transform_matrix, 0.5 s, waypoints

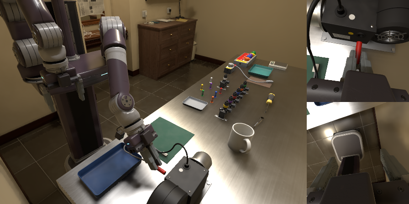R 329 -184 215, 0 0 -100, 0 -100 0, 94. L 653 -65 77, 64 6 -77, 10 -99 0, 11. Camera 919 -343 568, -60 59 -55, 69 72 2
right matrix: 1.000 0.001 -0.002 0.329 0.001 -1.000 0.001 -0.184 -0.002 -0.001 -1.000 0.215; gripper: 0.094
left matrix: 0.762 0.101 0.639 0.653 0.078 -0.995 0.063 -0.065 0.642 0.002 -0.766 0.077; gripper: 0.011

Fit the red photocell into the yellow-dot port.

right matrix: 1.000 0.001 -0.001 0.329 0.001 -1.000 0.000 -0.184 -0.001 0.000 -1.000 0.215
left matrix: 0.758 0.101 0.645 0.671 0.078 -0.995 0.064 -0.063 0.648 0.002 -0.762 0.077; gripper: 0.000
